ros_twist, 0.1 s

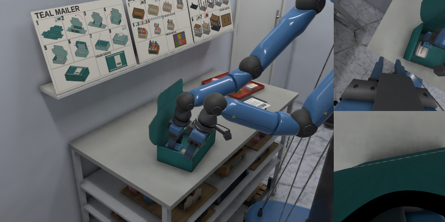R 661 -41 49, 16 -12 -98, -59 -81 0, 58. L 640 165 155, 32 -16 -94, -45 -89 0, 34. Base. Camera 833 1093 840, -11 -87 -48, -99 12 0

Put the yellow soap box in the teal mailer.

right_twist: {linear: {x: -0.009, y: 0.001, z: 0.163}, angular: {x: 0.00, y: 0.00, z: 0.00}}
right_gripper: {position: 0.058}
left_twist: {linear: {x: 0.000, y: 0.000, z: 0.000}, angular: {x: 0.00, y: 0.00, z: 0.00}}
left_gripper: {position: 0.034}
cmd_vel: {linear: {x: 0.000, y: 0.000}, angular: {z: 0.00}}
